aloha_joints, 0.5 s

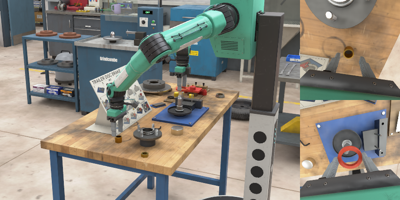R joints 64 19 -101 122 59 -88 107, 333 -1 166, -1 0 -100, -1 -100 0, 65. L joints 66 66 -107 92 76 -52 32, 485 473 50, 0 0 -100, 1 100 0, 54. Torso joints 878. Base. Camera -408 2125 806, 38 -87 -30, -92 -40 0
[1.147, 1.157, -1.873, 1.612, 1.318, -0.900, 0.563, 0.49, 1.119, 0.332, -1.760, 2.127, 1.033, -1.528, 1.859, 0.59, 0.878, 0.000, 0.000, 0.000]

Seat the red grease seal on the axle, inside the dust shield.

[1.147, 1.157, -1.873, 1.612, 1.319, -0.899, 0.563, 0.49, 1.103, 0.301, -1.782, 2.068, 1.008, -1.495, 1.847, 0.50, 0.878, 0.000, 0.000, 0.000]
